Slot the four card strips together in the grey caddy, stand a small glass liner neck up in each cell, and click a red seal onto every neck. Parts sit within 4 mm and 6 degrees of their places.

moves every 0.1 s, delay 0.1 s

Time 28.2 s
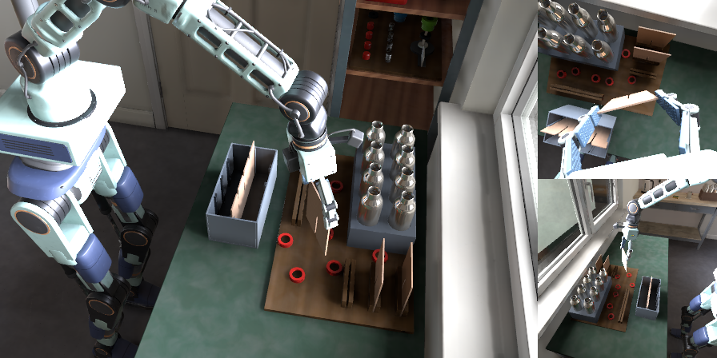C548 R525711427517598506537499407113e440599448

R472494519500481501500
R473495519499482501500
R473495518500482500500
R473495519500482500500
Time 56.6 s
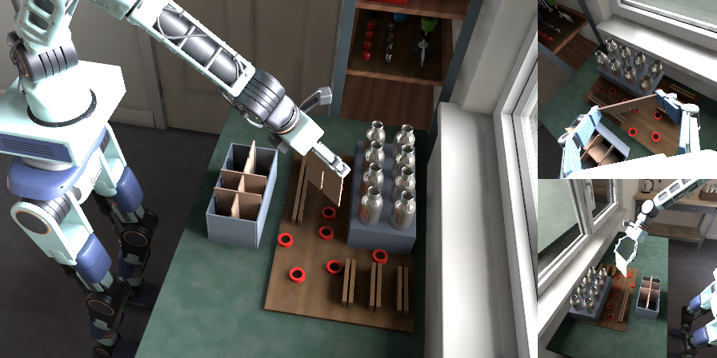C548 R528702450546582534562497422113e426593440

R463500533500481500500
R462500533500481500500
R463500532500481500500
R463501532500481500500
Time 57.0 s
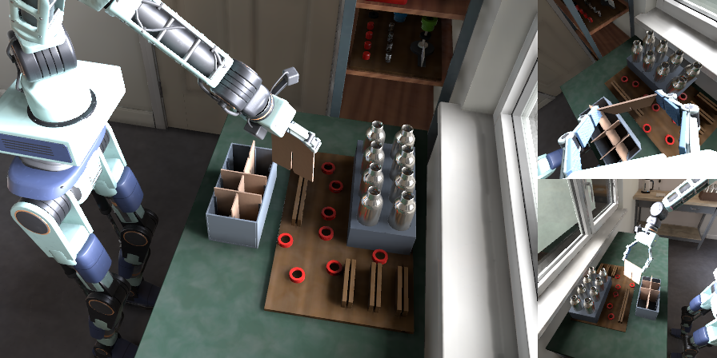C548 R510701466534582547584496445113e417589441

R464503532500481501500
R465506531500482501500
R470510526500484500500
R477513520500488500500
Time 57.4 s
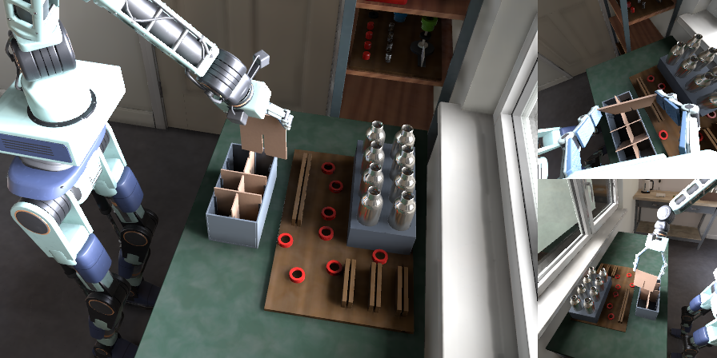C548 R496703478522582553594496467113e415587442

R486514512501493500500
R494512506501497500500
R498508501
R500504500
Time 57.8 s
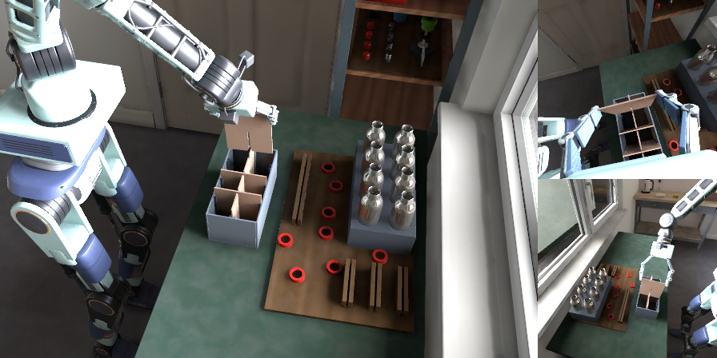C548 R489708484516581556598495479113e416589439

R500502500
hold
hold
hold
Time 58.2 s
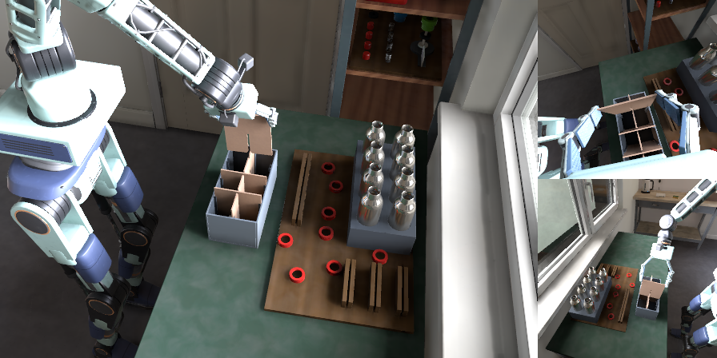C548 R489709484516581556598496479113e417589439

hold
R501501500
R500503500
R500505500
R500505500
R500506500
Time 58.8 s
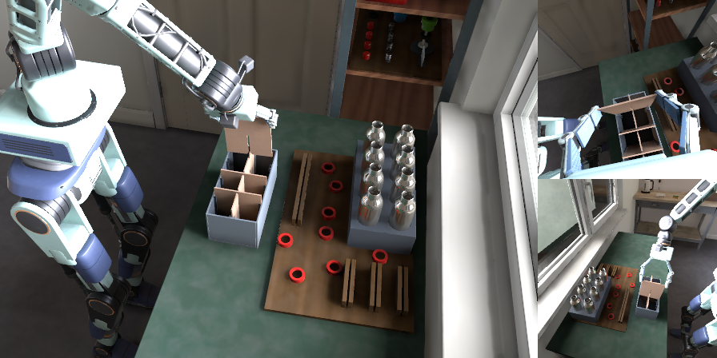C548 R489711484516581556598496479113e417590438

R500506500
R500505499
R500505500
R500506500
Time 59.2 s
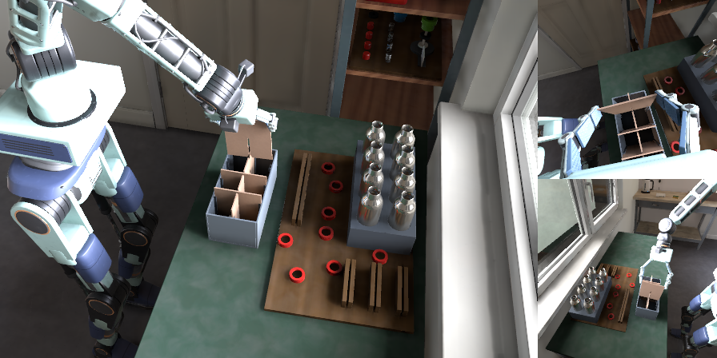C548 R489714484516581556598495479113e419592436

R500506500
R500505500
R500505500
R500506500
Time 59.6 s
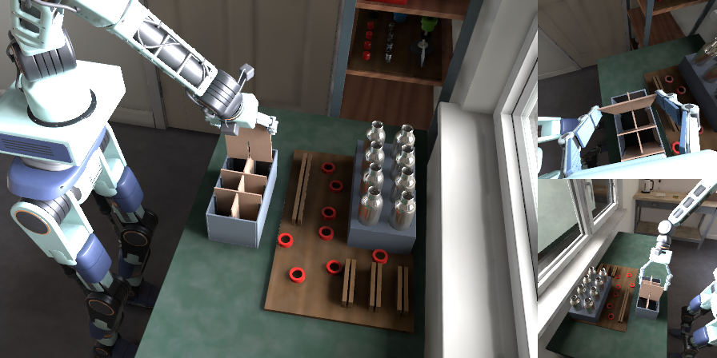C548 R489716484516581556598495479113e420593435

R500506500
R500506500
R500506500
R499506500
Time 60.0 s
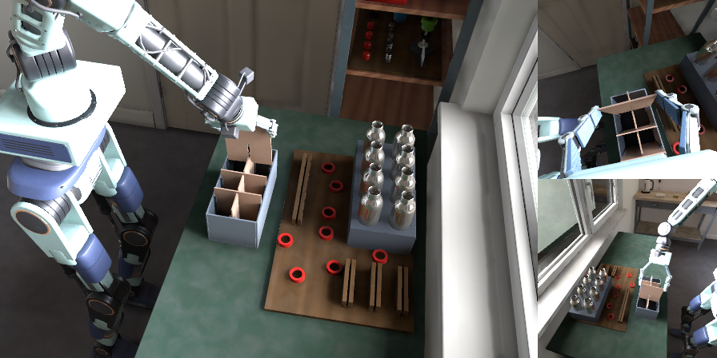C548 R489718484516581556598495479113e421595434

R497505501
R497504501500500501500
R500503500500499502500e507501503
R502504499501499504500e510502504
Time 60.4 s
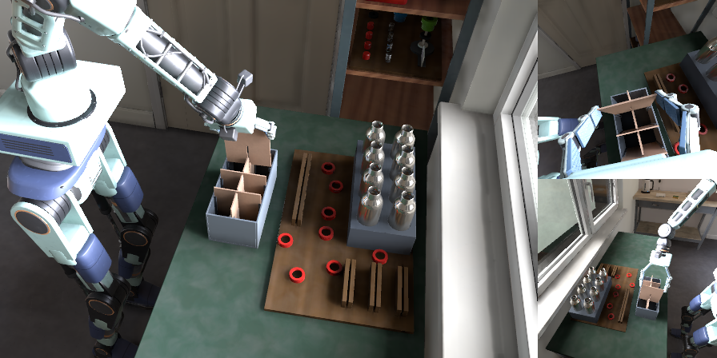C548 R488720484516581556598496479113e422595433

R503504499501500504500
R503504500
R503504500500500502500
R502504500
